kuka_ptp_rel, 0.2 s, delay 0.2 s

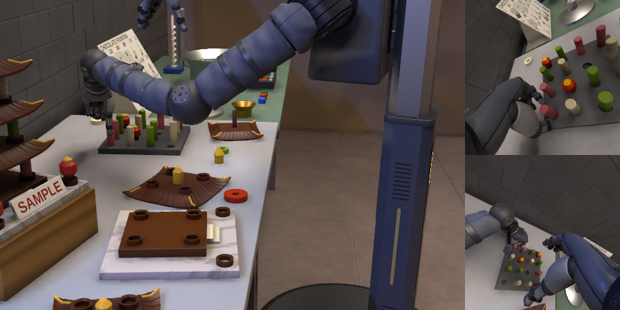R joints 103 4 -83 95 -113 97 -92, 500 96 337, 0 0 -100, 100 0 0, 96, tips 15 -12 123, 21 106 124, 4 106 125, -13 107 122, -28 104 102. L joints 48 20 -32 66 61 -72 -35, 649 139 65, -5 -4 -100, -60 80 0, 19, tips 15 -23 124, 15 -70 126, 6 -44 75, -10 -40 66, -21 -39 60. Torso joints 673. Base. Camera -232 1452 540, 35 -87 -34, -93 -37 0

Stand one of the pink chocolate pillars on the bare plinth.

L: GRIP(10.4)
L: SET_thumb({thumb_x 0.0, thumb_y -2.4, thumb_z 0.0})
L: SET_index({index_x 0.1, index_y 3.2, index_z 0.0})
